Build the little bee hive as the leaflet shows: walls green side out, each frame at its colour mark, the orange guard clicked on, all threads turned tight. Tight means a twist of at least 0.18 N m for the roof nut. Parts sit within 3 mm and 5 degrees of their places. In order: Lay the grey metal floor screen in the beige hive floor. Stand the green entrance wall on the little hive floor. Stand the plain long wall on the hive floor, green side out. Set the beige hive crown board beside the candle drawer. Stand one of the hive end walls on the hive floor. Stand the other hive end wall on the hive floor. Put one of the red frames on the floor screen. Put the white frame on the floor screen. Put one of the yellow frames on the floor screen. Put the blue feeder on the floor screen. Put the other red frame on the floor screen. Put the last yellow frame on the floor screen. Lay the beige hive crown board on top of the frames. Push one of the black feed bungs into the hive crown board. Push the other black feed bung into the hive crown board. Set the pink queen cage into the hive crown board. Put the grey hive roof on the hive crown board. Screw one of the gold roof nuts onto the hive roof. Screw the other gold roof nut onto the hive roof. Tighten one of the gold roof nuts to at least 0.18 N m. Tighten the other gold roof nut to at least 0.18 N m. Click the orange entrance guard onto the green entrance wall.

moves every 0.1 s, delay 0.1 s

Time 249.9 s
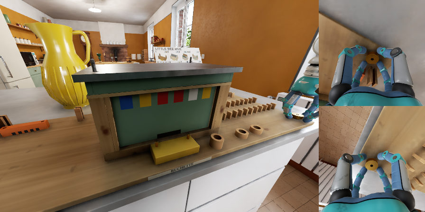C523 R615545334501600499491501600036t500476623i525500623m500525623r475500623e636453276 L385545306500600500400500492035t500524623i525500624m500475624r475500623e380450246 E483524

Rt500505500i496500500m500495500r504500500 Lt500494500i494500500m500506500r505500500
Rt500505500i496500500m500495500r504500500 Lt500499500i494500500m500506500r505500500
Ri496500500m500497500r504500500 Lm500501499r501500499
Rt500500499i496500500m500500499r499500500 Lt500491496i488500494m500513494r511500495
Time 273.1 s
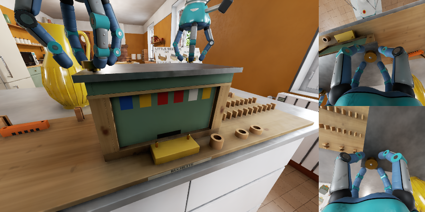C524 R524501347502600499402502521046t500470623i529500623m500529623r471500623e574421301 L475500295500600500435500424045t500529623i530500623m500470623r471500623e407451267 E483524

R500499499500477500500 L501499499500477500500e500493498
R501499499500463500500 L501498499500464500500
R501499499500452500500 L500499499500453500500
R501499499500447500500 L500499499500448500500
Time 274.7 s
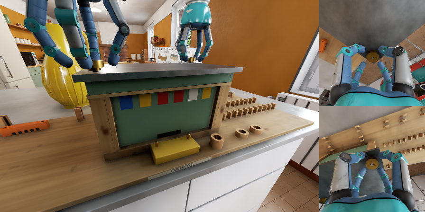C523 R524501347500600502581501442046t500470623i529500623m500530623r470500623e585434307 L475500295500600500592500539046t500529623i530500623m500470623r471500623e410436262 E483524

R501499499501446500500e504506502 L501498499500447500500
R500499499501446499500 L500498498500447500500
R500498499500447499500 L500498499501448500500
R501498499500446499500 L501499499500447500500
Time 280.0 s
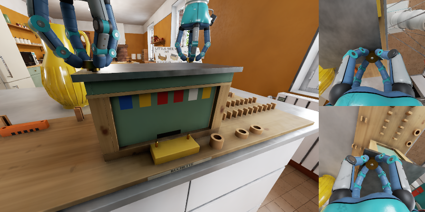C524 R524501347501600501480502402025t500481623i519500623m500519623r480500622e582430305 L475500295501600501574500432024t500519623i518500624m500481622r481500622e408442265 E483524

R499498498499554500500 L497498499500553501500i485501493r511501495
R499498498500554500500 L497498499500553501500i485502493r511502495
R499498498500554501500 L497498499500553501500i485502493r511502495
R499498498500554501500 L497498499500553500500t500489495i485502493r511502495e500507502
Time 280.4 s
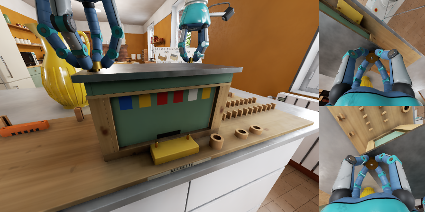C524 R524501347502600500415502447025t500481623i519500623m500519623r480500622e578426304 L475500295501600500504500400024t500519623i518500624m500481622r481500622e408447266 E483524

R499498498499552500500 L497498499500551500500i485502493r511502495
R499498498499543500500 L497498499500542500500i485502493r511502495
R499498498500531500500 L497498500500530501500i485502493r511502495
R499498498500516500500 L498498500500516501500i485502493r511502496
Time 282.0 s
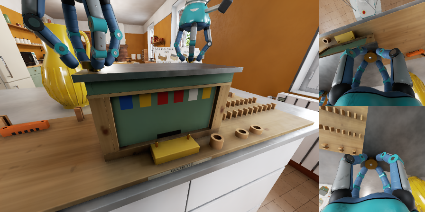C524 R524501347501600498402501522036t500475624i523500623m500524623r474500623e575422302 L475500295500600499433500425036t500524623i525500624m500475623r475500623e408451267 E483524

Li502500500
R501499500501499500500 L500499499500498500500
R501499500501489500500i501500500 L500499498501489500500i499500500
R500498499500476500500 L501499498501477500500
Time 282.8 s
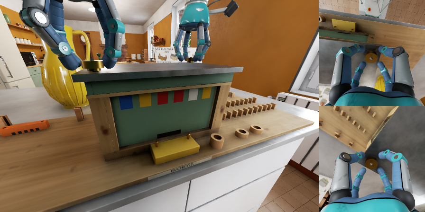C524 R524501347501600499405501469046t500470624i530500623m500529623r470500623e577424303 L475500294500600500479500402046t500530623i530500623m500470623r471500623e408449267 E483524

R501498499500446499500 L501499499500447500500
R500499499501447500500 L501499500500447500500
R500499498501446500500 L500498499500447500500
R501498499500446500500e506507503 L500498498500448500500
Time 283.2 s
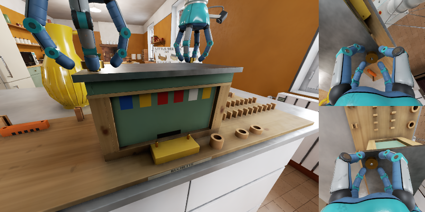C524 R524501347502600501457502410046t500470624i530500623m500529623r470500623e580429305 L476501295501600500555500417046t500530623i530500623m500470623r471500623e409445266 E483524

R501498499500446500500 L501499499500447501500
R500499499501446500500 L501499499500447501500e504486496
R501499499501447500500 L501498499501448500500
R501498499501446499500 L500498499501447500500
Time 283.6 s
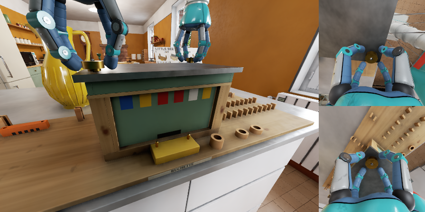C524 R524501347501600502535501406046t500470624i530500623m500529623r470500623e583432306 L476501295500600500598500480046t500530623i530500623m500470623r471500623e410440264 E483524

R500498499501446499500 L500499499500447500500
R500499499500446500500e504507502 L500499499500447500500
R501499499500446500500 L501498499500447500500
R500498499501446500500 L501498498500447500500e507484494
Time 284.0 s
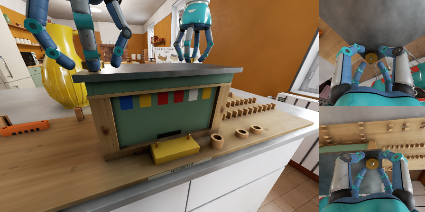C524 R524501347499600502592501460046t500470624i530500623m500529623r470500623e586436308 L475501295500600500583500555046t500530623i530500623m500470623r471500623e411435262 E483524

R500498499501446499500 L501499499500447500500
R501498499500446499500 L500499499500447501500
R500499500500447500500 L500499499500448501500
R500499499501447500500e502506502 L501499499500448500500
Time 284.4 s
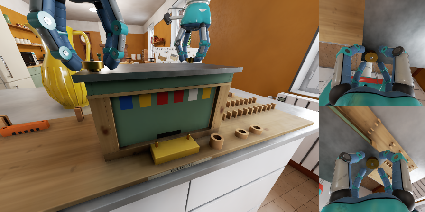C523 R524501347499600501592501539046t500470624i530500623m500529623r470500623e587439309 L475501295500600500519500598046t500530623i530500623m500470623r471500623e414429260 E483524

R500498499501446500500 L501498499500447500500
R500498499500446499500 L500498498500448500500
R501499499500446499500 L501499499500447500500
R500499499501446500500e500505502 L501499499500447501500
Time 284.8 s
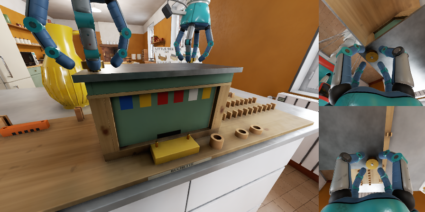C523 R524501347498600499536501593046t500470624i530500623m500529623r470500623e588443310 L475500295500600500444500583046t500530623i530500623m500470623r471500623e418423257 E483524

R501498499501446500500 L501499499500448501500e515484491
R500498499500448499500 L501498499500450500500
R500499499500458499500 L500498499500458500500
R500499500500469500500 L500499499500470500500
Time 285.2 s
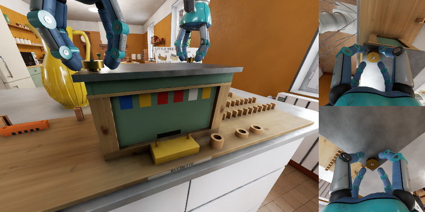C523 R524501347500600498458501591046t500470624i530500623m500529623r470500623e587445311 L476500295500600500402500520046t500530623i530500623m500470623r471500623e423416254 E483524

R501499499500483500500 L501499499500484500500
R500498499
hold
hold
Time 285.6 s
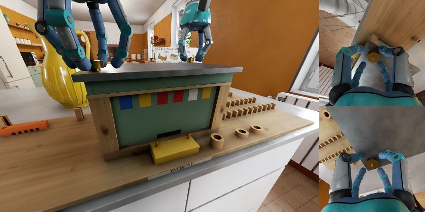C523 R524501347500600498434501575046t500470624i530500623m500529623r470500623e587446312 L476500295500600500400500491046t500530623i530500623m500470623r471500623e426414253 E483524

R500499499501499500500 L499499499500500500500
R501498498 L498498499500499500500
R501498498500498500500 L497498499
R500498498500498499500
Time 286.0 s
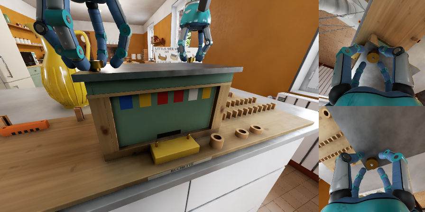C524 R524501347500600499433501574046t500470624i530500623m500529623r470500623e588446311 L475500295500600500400500490046t500530623i530500623m500470623r471500623e425414252 E483524

L499499500
L499499500500499500500
L500499499
R500498499
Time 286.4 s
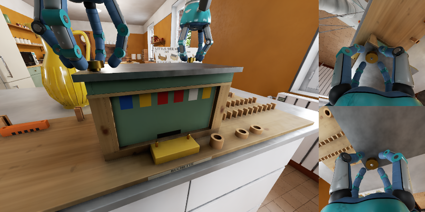C524 R524501347501600499432502573046t500470624i530500623m500529623r470500623e587446311 L474500295500600500401500489046t500530623i530500623m500470623r471500623e425414252 E483524

hold
hold
Rt500506499i495500500m500495500r505500500 Lt500494500i495500500m500505500r504500500
hold
Rt500506500m500495500 Lt500494499r504500500
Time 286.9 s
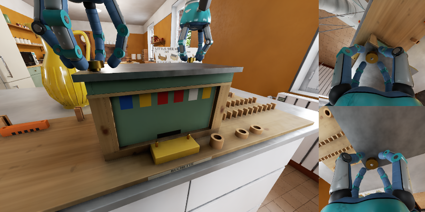C524 R524501347501600499432502573042t500472623i528500623m500528623r472500623e587446311 L474500295500600500401500489041t500527624i528500623m500472623r472500623e425414252 E483524

Rt500505500i495500500m500495500r505500500 Lt500494500i495500500m500505500r505500500
Rt500504500i495500500m500495500r505500500 Lt500495500i495500500m500505500
Rt500505500m500495500r505500500 Lt500495500i495500500m500505500r505500500
Rt500505500i495500500m500495500r505500500 Lt500495500i495500500m500505500r505500500
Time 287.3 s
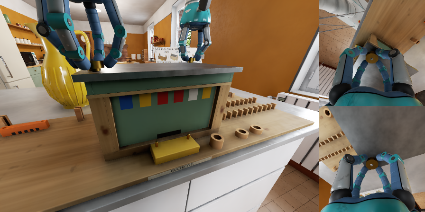C524 R524501347501600499432502573031t500479623i522500623m500522623r478500623e587446311 L474500295500600500401500489029t500520623i522500623m500478623r477500623e425414252 E483524

Rt500505500i495500500m500499500r501500500 Lt500499500i495500500m500502500r505500500
Rt500500499i495500500 Li495500500m500500499r505500500
Rt500502499i499500500m500497499r503500499 Lt500496498i497500498m500504498r503500498
Rt500505498i495500498m500491497r509500497 Lt500492496i493500496m500510496r508500496
Rt500508497i491500495m500487495r512500495 Lt500489495i488500494m500515494r513500494
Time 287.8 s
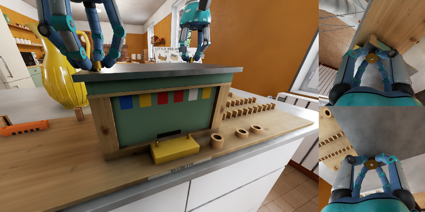C524 R524501347501600499432502573028t500481623i519500624m500522624r478500624e587446311 L474500295500600500401500489027t500519624i519500623m500479623r480500623e425414252 E483524

R500499499500506500500 L500498499501506500500t500489495i487500494r513500494
R500499499500517500500 L500498499501517500500
R500498499500530501500e500494498 L500498499500530500500
R501498499500543501500 L500498499500543500500
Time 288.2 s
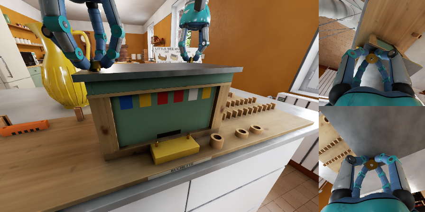C523 R524501347501600499446502584025t500482623i518500623m500521624r479500623e587446311 L474500295500600500400500506024t500518623i518500623m500480623r480500623e424415253 E483524

R501499499500552500500 L500498499500550499500
R501498499500554500500 L500498499500552500500
R501498499500554500500t500508497i490500496m500486494r512500495 L500498499500553500500
R501498499500555501500r513500495e500492497 L500498499500554500500
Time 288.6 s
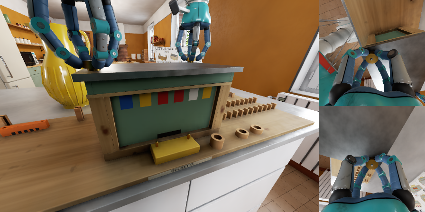C524 R524501347500600499518501598025t500482623i518500623m500521624r480500623e587443310 L475500295500600500431500572024t500518623i518500623m500480623r480500623e419421256 E483524

R501498499500555501500t500509496i487500494m500484493r514500494 L500497498500553500500
R502498498499555501500 L500497498500553500500
R501498498499554501500 L499498498500553500500e492511505
R501498498500554500500 L499498498500553499500
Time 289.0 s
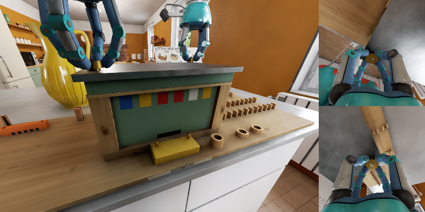C524 R524501347498600499584502555025t500482623i519500623m500520623r480500623e587440309 L475501295500600500503500600024t500518623i518500622m500480623r480500623e414428259 E483524

R501498497500554500500e498490496 L499497498500553500500
R501498497499554500500 L499497498500553500500
R501498497499554500500 L499498498500553500500
R500498497500554500500 L498498498500553500500e495510503
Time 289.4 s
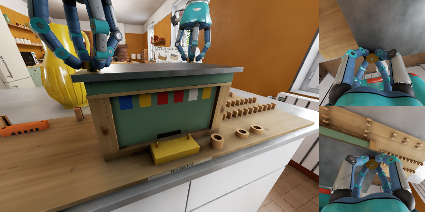C524 R524501347499600500597501477025t500482623i519500623m500520623r480500623e586437308 L475501295500600500573500568024t500518623i518500622m500480623r480500623e412433261 E483524

R500498496500554500500 L498497498500553500500
R500498496500554501500e496489496 L498497498501553500500
R500498497499554501500e494489496 L497497498500553500500
R499498496499554500500 L497497498500553500500
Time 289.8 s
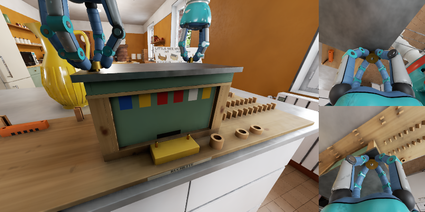C524 R524501347499600502551502414025t500481623i518500623m500520623r480500623e585433306 L475501295500600500600500495024t500519623i518500622m500481623r480500623e410438263 E483524

R499498497499554500500 L497498498500553500500i489500495m499512495r513500494
R499498497499555500500m500486494 L497498498501553500500
R498498497500554500500 L497497499500553501500e498507502
R498498497500554500500 L497497499500553501500
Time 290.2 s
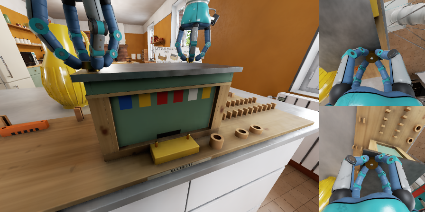C524 R525501347501600501472501404025t500482623i518500623m500520623r480500623e582430305 L475501295501600501567500426024t500519623i519500623m500481623r481500623e408444265 E483524

R498498497500554501500e491489495 L497498499500553500500
R498498497499554501500 L497498499500553500500i487501494m499512495r512501495
R498498498499554500500 L497497499500553500500
R498499498499554500500 L497497500500553500500
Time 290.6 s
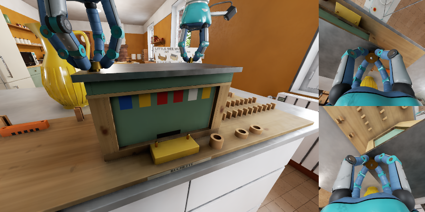C524 R525501347501600501412501453025t500482623i518500622m500520623r479500623e579425303 L475501294501600500494500400024t500518623i519500623m500481623r481500622e407448266 E483524

R498498498500548500500 L497498500501547500500i486501494m499513494r511501495e499505501
R498498498500538500500 L498498500501536501500i486501494m499513494r511501495
R498498499500524500500t500510496i489499495m499485493 L498497500500523501500i486501494r511501495
R498498499500510501500 L498497500500510500500i486501493r511501494
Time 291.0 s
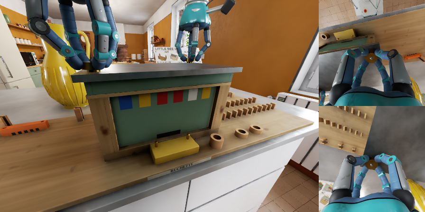C524 R524501347502600500401502516025t500482623i518500622m500520624r479500623e575422302 L475501295500600500437500422024t500518623i519500623m500480623r481500623e407451267 E483524

Li486501493r511501494
R499498499500500500500 Li486501493r511501494
Li486501494r511501495
Rt500505498i494500498m499492497r507500497 Lt500495498i493501497m500507497r506501498
Rt500499500i499500500m500499500r501500500 Lt500501500i499500500m500501500r500500501
Rt500498500i501500500m500501500r499500500 Lt500502500i501500500m500499500r499500500
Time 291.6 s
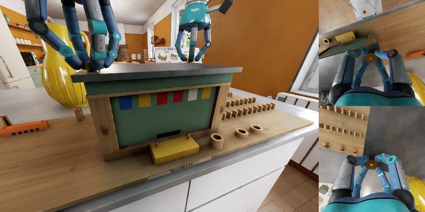C523 R524501347501600500402501521025t500482623i518500623m500520624r479500623e575422301 L475501295501600500433501426025t500518623i519500623m500480623r481500622e407452267 E483524

Rt500497500i503500500m500503500r497500500 Lt500503500i502500500m500497500r497500500
R499499499t500497499i504500499m500504499r496500499 Lt500503499i503500499m500496499r496500499
Rt500492500i508500500m500507500r492500500 Lt500508500i507500499m500492500r491500500
Rt500491500i509500500m500508500r493500500 Lt500509500i509500499m500493500
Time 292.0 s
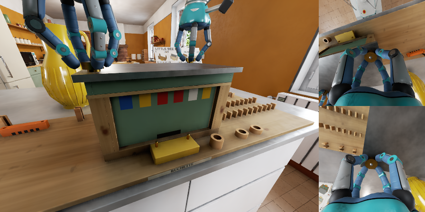C524 R524501347501600500402501520031t500478624i520500623m500522624r476500623e575422301 L474500295501600500433501425031t500521623i524500624m500477623r479500623e407451267 E483524

Rt500493500m500506500r496500500 Lt500507500i507500500r494500501
Rt500497500 Li502500500
Lr498500500
R501499499500494500500 L500499498500494500500
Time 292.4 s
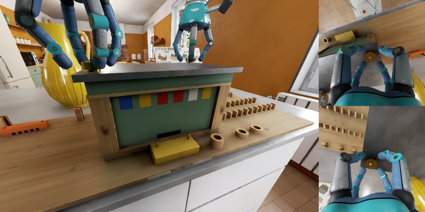C524 R524501347501600500402501520046t500470623i529500623m500529624r471500623e575422301 L474500295501600500434501425046t500530623i531500623m500471623r472500623e407451267 E483524

R501499499500483500500 L500499498500484500500r499500500
R500499499500470500500 L501499499500471500500
R500499499500457500500 L501499499500457500500
R501498499500449500500e507507504 L500499499500449501500
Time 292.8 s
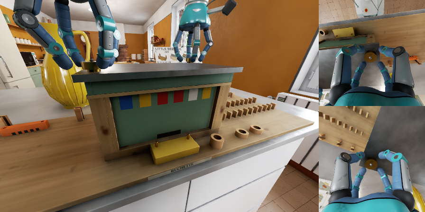C524 R524501347501600500400501496047t500470623i529500623m500530623r471500623e576423302 L474500295501600500453501412046t500530623i530500623m500470623r471500623e407450267 E483524

R501499499500446500500 L500499499500447501500
R500498499501446500500 L501499499500447500500
R501499499501447499500 L501499499500446500500e501490497
R500499499501448499500 L500499499500447500500
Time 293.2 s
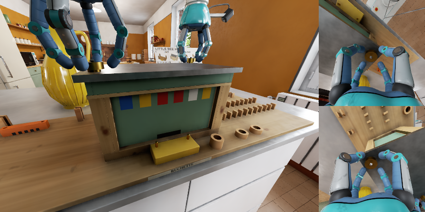C523 R524501347501600500432501427047t500470623i529500623m500530623r471500623e580427304 L474501295500600500528500404046t500530623i530500623m500470623r470500623e408447266 E483524

R500498499500448500500 L500498499501448500500
R501498499500448500500 L500498499500448500500e502488496
R501498499501448500500 L501498499500447500500
R500498499501447500500e504506503 L501499499500447500500
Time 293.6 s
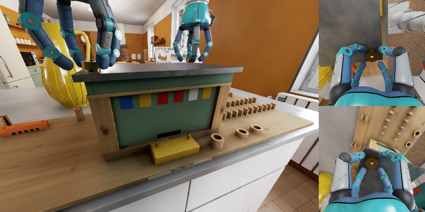C524 R524501347501600501503501400047t500470623i529500623m500530623r471500623e583431306 L474500295500600500588500452046t500530623i530500623m500470623r470500623e409442264 E483524

R500499499501447499500 L500499499500447500500
R500499499501448499500 L500498499500447500500
R501499499500448499500 L501499499500447501500
R501498499500447500500 L501499499500447501500
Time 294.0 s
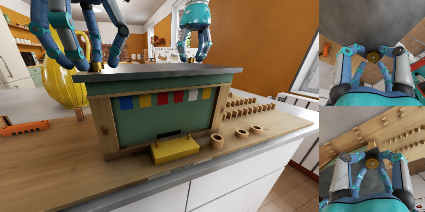C523 R524501347500600502573501432047t500470623i529500623m500530623r471500623e585434307 L474501295500600500596500529046t500530623i530500623m500470623r470500623e410437263 E483524

R501498499500448500500e504506502 L501499498500448500500e505486494
R500498499501447500500 L500498498501447500500
R500498499501448500500 L500498499501447501500
R501499499500448499500 L501498499500448500500
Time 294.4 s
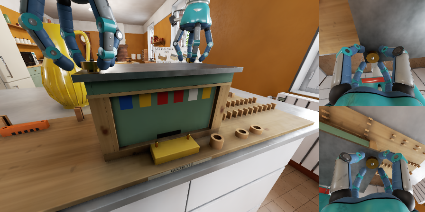C524 R524501347499600501600501504047t500470623i529500623m500530623r471500623e587438308 L474501295500600500547500588046t500530623i530500623m500470623r470500623e412431261 E483524

R501499499500448499500e501506502 L501499499500448500500
R500499499501448500500 L500499499500448500500
R500498499501448500500 L501499498500447500500
R501499499500447499500 L501498499500447500500
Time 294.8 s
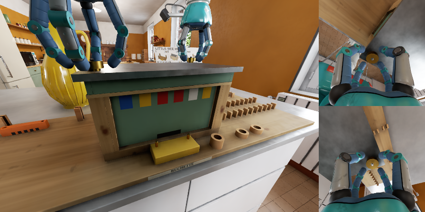C524 R524501347498600500569501573047t500470623i529500623m500530623r471500623e588441309 L474500295500600500471500596046t500530623i530500623m500470623r470500623e415426258 E483524

R500499499500447499500e499505502 L500499499500448500500e512484493
R499498499500447500500 L500499499500447500500
R500498499501448500500 L501498499500447500500
R501499499501454500500 L501499499499453500500
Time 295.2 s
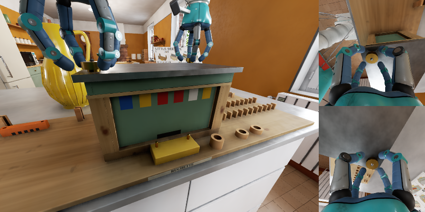C524 R524501347499600499497501600047t500470623i529500623m500530623r471500623e588444310 L474501295500600500411500546046t500530623i530500623m500470623r470500623e420419255 E483524

R501499499500464499500 L501499499499464500500
R500499500500477499500 L500499499500477501500
R499498499500490500500
L500498499500498500500
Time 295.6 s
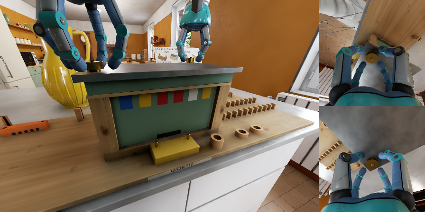C524 R524501347500600499446501584047t500470623i529500623m500530623r471500623e588446311 L474501295500600500400500493046t500530623i530500623m500470623r470500623e424415253 E483524

R501499499500500500500
hold
hold
R500498499t500506500i496500500m500494500r505500500 Lt500495500i496500500m500506500r505500500
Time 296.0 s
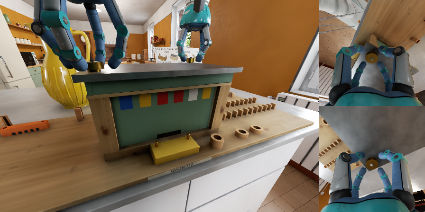C524 R524501347500600499444501583047t500470623i529500623m500530623r471500623e588446311 L474501295500600500400500491046t500530623i530500623m500470623r470500623e424415253 E483524

hold
Rt500506500i496500500m500494500r505500500 Lt500495500i496500500r505500500
Rt500506500i496500500m500494500r505500500 Lt500495500i496500500m500506500r505500500
Rt500506500i496500500m500494500r505500500 Lt500495500i496500500m500506500r505500500
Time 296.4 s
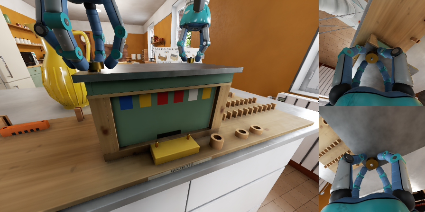C524 R524501347500600499444501583035t500476623i526500623m500525623r475500623e588446311 L474501295500600500400500491036t500525623i526500623m500476623r475500623e424415253 E483524

Rt500506500i496500501m500494500r505500500 Lt500495500i496500500m500506500r505500500
Rt500506500i496500501m500494500r505500500 Lt500495500i495500500m500506500r505500500
Rt500501499i495500500m500499499r506500499 Lt500495500i495500500m500501499r505500500
Ri494500499r501500499 Lt500501500i495500500r500500499
